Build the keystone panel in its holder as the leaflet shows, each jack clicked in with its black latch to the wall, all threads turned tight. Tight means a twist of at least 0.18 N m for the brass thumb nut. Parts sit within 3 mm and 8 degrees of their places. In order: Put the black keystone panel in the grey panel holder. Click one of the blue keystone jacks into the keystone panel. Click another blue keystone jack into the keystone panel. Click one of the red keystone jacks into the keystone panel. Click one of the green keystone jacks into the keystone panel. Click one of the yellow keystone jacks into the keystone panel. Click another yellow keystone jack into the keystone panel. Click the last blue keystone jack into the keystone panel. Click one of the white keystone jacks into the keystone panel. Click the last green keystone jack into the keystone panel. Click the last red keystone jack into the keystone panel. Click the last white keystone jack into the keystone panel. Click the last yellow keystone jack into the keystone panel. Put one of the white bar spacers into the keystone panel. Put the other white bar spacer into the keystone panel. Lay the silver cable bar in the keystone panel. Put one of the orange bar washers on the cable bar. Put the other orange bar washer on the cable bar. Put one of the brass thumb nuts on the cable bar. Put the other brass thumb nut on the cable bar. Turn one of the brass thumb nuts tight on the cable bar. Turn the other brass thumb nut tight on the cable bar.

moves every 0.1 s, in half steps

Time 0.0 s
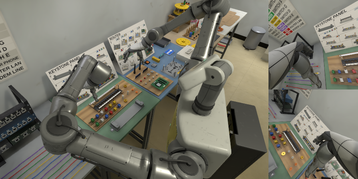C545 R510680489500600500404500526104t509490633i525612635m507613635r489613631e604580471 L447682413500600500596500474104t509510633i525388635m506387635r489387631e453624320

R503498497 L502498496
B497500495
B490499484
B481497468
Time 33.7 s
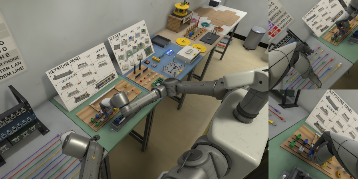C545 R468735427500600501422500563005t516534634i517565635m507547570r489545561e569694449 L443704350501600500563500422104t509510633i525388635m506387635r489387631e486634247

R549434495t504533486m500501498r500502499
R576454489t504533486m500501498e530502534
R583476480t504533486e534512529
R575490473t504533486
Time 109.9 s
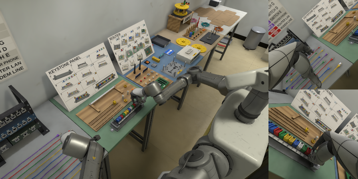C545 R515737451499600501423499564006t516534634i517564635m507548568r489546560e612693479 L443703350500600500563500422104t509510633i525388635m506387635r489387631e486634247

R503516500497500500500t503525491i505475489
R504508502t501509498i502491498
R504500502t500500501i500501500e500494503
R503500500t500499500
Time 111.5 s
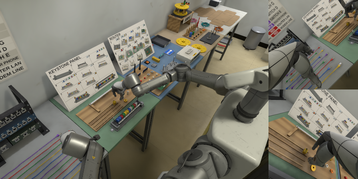C545 R483730457501600500422501563018t515527634i516575636m507547580r489544571e588685472 L443704350500600500563500422104t509510633i525388635m506387635r489387631e486634247

R456534504m500500501
R479530503e483508483
R496522501
R503510500
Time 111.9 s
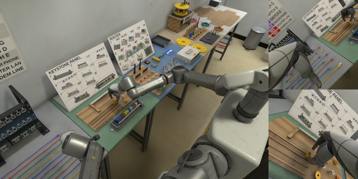C545 R478736457500600500422500563018t515527634i516575636m507547580r489544571e584686469 L443704350501600500563500422104t509510633i525388635m506387635r489387631e486634247

hold
R503500500
hold
hold
hold
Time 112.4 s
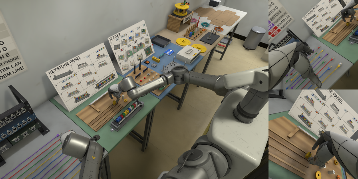C545 R478736457500600500422500563018t515527634i516575636m507547580r489544571e584686469 L443704350501600500563500422104t509510633i525388635m506387635r489387631e486634247

R503514500t500503500i500496500
R504528499t500504500i500494500
R504530499i500494500
R503520500t501504500i501494500
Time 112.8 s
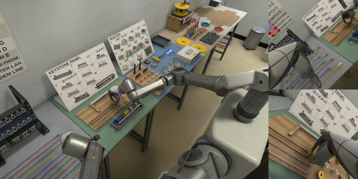C545 R478741457500600500422500563012t515530634i516570636m507547580r489544571e584689467 L443704350501600500563500422104t509510633i525388635m506387635r489387631e486634247

R503510500i501494500
Rt501503500i501494500
Rt499500500i500497499
Rt501512497i502486495m500500498r500500499
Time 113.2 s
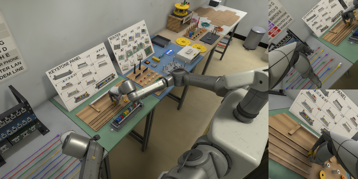C545 R478742457500600500422500563008t515532634i517566636m507547580r489544571e584690467 L443704350501600500563500422104t509510633i525388635m506387635r489387631e486634247

Rt502525491i504475489m500500496r500500497
Rt504533486i506469485
Rt503532486m500500497r500500497
Rt503532487i506468485m500500497r500500497
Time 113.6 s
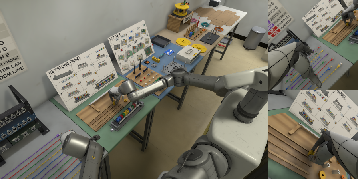C545 R478742457500600500422500563005t516534634i517565635m507547576r489544568e584690467 L443704350501600500563500422104t509510633i525388635m506387635r489387631e486634247

Rt503531487m500500497r500500497
Rt503531487m500500497r500500497
R503496500t503531487i506468484m500500497r500501497
R503478500t503531487m500500497r500501497
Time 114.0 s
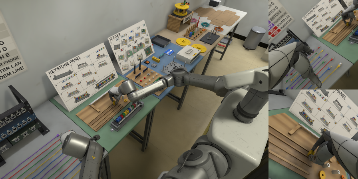C545 R478742457500600500422500563005t516534634i517565635m507547573r489544564e584690467 L443704350501600500563500422104t509510633i525388635m506387635r489387631e486634247

R506456500t503531487m500500497r500501497
R516436500t503531487m500500497r500501498e500468518
R531428499t503531487m500501497
R565442501t503532487r500501499
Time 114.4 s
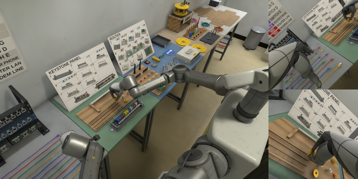C545 R481731457500600500422499563006t516534634i517565635m507548569r489546561e586684471 L443704350501600500563500422104t509510633i525388635m506387635r489387631e486634247

R596464500t503532487
R612478500t503532487
R612484497t503532487e578498537
R603490492t503532487e572496530
